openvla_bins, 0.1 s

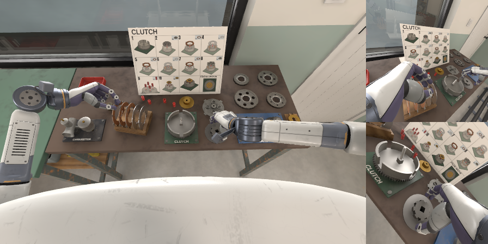R 153 33 725, 0 47 88, -37 -82 44, 76, tips 15 1 124, 24 92 126, 6 92 125, -10 40 66, -22 39 60. L -244 -63 594, 74 46 48, -24 86 -46, 9, tips 15 -35 124, 24 -59 125, 6 -59 126, -10 -40 67, -21 -39 59. Base. Head -1 62. Camera 692, 0 -47 -88

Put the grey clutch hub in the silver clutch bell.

128 129 131 128 128 128 177 128 130 128 128 126 128 128 126 128 128 128 128 128 128 128 128 128 128 128 128 128 24 128 128 128 128 128 128 128 128 128 128 128 128 128 128 128 128 128 128 128 128
